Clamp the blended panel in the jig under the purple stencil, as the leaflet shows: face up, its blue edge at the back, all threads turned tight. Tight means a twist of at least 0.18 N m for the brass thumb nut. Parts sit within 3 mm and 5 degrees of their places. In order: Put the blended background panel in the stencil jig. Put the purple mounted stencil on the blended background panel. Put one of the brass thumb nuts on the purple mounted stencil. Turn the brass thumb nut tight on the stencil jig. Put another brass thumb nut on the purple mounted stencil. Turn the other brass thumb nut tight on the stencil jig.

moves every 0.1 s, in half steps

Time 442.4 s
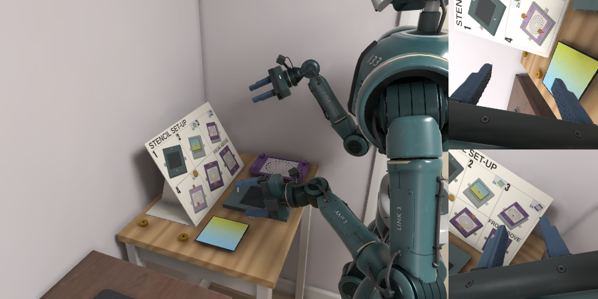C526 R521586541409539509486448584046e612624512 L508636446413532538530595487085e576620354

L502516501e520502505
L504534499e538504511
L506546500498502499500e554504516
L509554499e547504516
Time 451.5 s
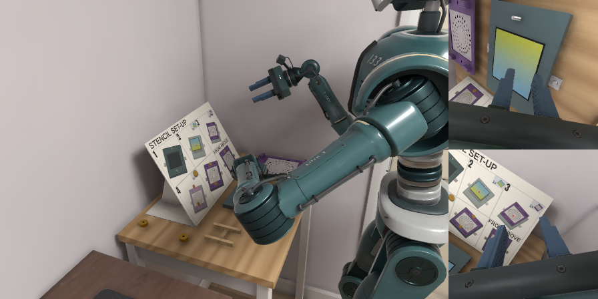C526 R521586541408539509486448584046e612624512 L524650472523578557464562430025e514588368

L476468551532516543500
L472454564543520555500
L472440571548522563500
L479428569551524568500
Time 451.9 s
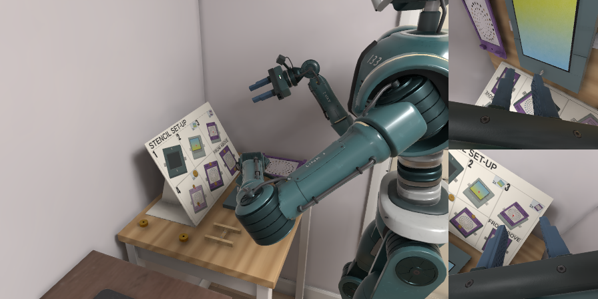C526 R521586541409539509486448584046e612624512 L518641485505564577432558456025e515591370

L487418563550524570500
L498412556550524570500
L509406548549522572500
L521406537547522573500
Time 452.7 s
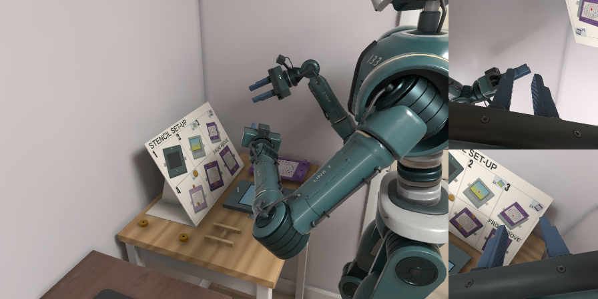C526 R521586541409539509486448584046e612624512 L526602503505497600405469503025e523602373

L567436496542520576500
L572448489539520577500
L575462484537518578500
L576474482536518580500
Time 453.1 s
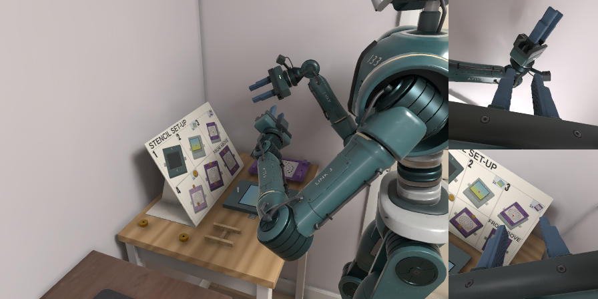C526 R521586541409539509486448584046e612624512 L541591501527478594439420499025e525605375

L575488479534518579500
L572504476532518581500
L568522475529518582500
L559538476525516582500
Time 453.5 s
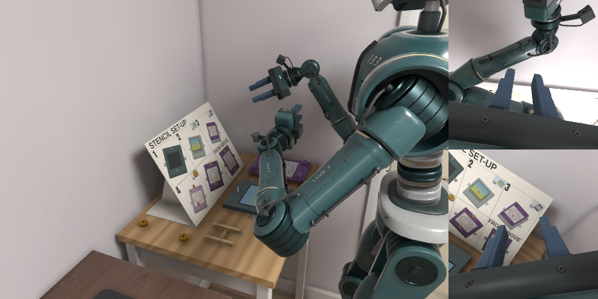C526 R521586541409539509486448584046e612624512 L557591496553482583495402482025e523603376

L550552479522516584500
L537566479517516586500
L522578480511516586500
L503588478506516587500
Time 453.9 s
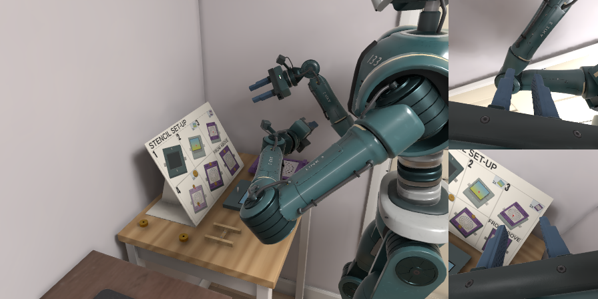C526 R521586541409539509486448584046e612624512 L565603492566506575545417468025e516594377

L487596476502516587500
L469600473494514587500
L450602468486512584500e454398529
L435594461481510580500e465404534
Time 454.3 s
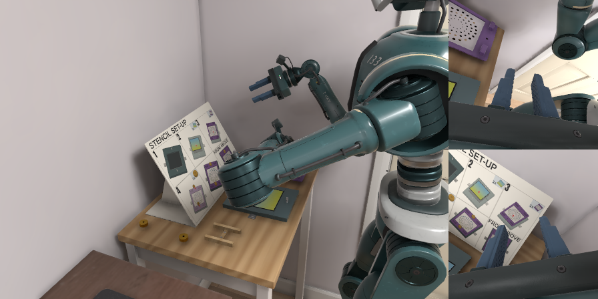C526 R521586541408539509486448584046e612624512 L559626485553554566585465460025e506576381

L430582457477508573500e478432526
L435564463479506556500
L452542473484502539500
L472522484490500522500
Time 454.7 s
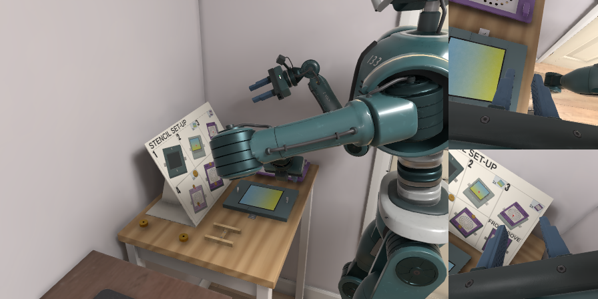C526 R521586541409539509486448584046e612624512 L546640477527580554591497459025e503567384

L489508494495500509500
hold
hold
hold
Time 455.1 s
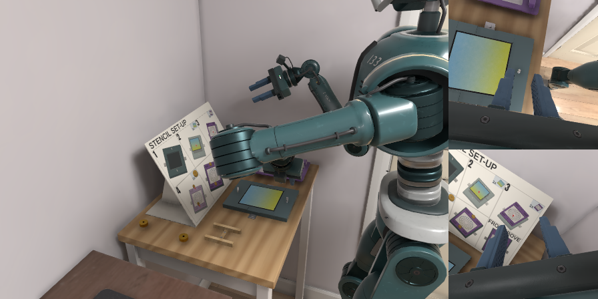C526 R521586541409539509486448584046e612624512 L545641476524582552591500459025e503567385

L507502517500500500515
L515502537
L529504565e508516570
L539508590e514520594
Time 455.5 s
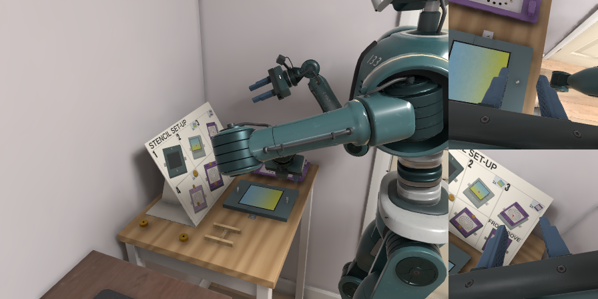C526 R521586541409539509486448584046e612624512 L548642484524582552591500458040e504569393

L548512601e526528604
L548516601e535530603
L547524598e543530597
L543530591
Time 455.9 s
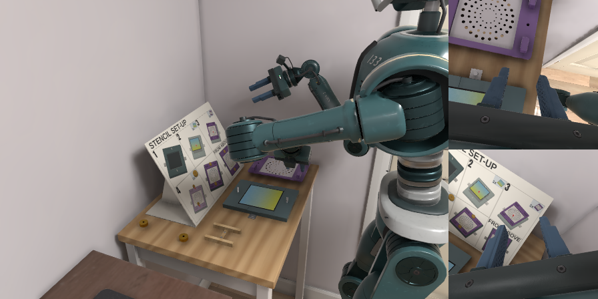C526 R521586541409539509486448584046e612624512 L558646506524582552591500458040e511575416

L533524570
L520516547
L509508522
L502502507
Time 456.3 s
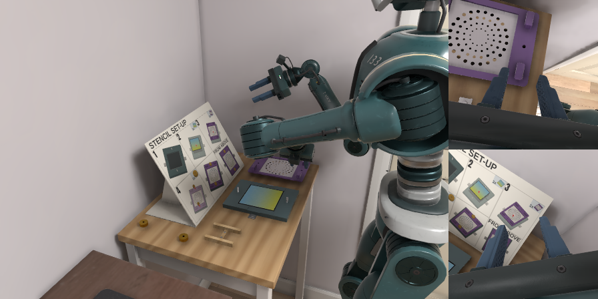C526 R521586541409539509486448584046e612624512 L563650517524582552591500458040e518579426

hold
hold
hold
hold
L502518507
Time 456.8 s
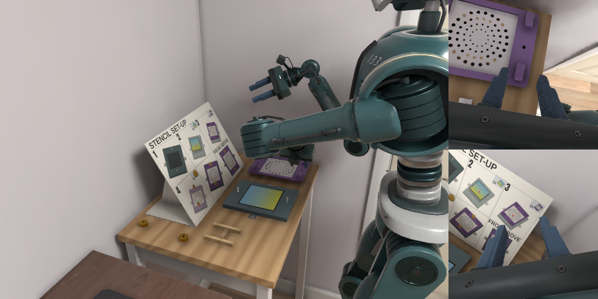C526 R521586541409539509486448584046e612624512 L563650517524582552591500458040e518579426

L504536514
L505546516499500497500
L505546516
L503538510
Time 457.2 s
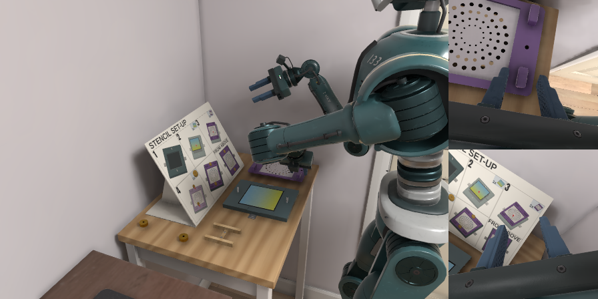C526 R521586541409539509486448584046e612624512 L564660521525582552591499458040e523584429

L502526505
L499512502
hold
L500500500
hold
